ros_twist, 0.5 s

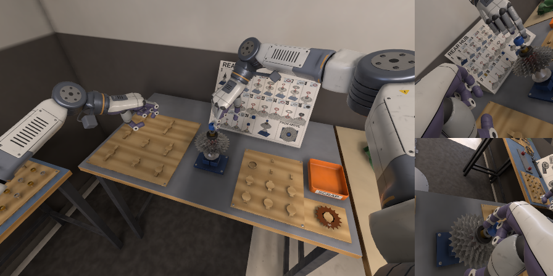R 593 -233 190, 0 -1 -100, -36 93 -1, 47, tips 15 4 124, 17 90 126, 7 43 74, -10 41 66, -21 40 59. L 660 14 197, 10 -40 -91, -23 88 -41, 16, tips 17 -25 106, 17 -69 108, 6 -43 74, -10 -40 66, -21 -39 60. Base. Head -17 43. Camera 129 -24 592, 70 -21 -69, -29 -96 0

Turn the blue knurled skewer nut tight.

right_twist: {linear: {x: 0.037, y: 0.031, z: 0.000}, angular: {x: 0.01, y: 0.00, z: 0.00}}
right_gripper: {position: 0.047}
right_thumb: {thumb_x: 0.000, thumb_y: 0.000, thumb_z: 0.000}
right_index: {index_x: -0.002, index_y: 0.000, index_z: 0.000}
right_middle: {middle_x: 0.000, middle_y: 0.000, middle_z: 0.000}
right_ring: {ring_x: 0.000, ring_y: 0.000, ring_z: 0.000}
right_little: {little_x: 0.000, little_y: 0.000, little_z: 0.000}
left_twist: {linear: {x: 0.000, y: 0.000, z: 0.000}, angular: {x: 0.00, y: 0.00, z: 0.00}}
left_gripper: {position: 0.016}
left_thumb: {thumb_x: 0.000, thumb_y: 0.000, thumb_z: 0.000}
left_index: {index_x: 0.000, index_y: 0.000, index_z: 0.000}
left_middle: {middle_x: 0.000, middle_y: 0.000, middle_z: 0.000}
left_ring: {ring_x: 0.000, ring_y: 0.000, ring_z: 0.000}
left_little: {little_x: 0.000, little_y: 0.000, little_z: 0.000}
cmd_vel: {linear: {x: 0.000, y: 0.000}, angular: {z: 0.000}}
head: {pan: 0.00, tilt: 0.00}
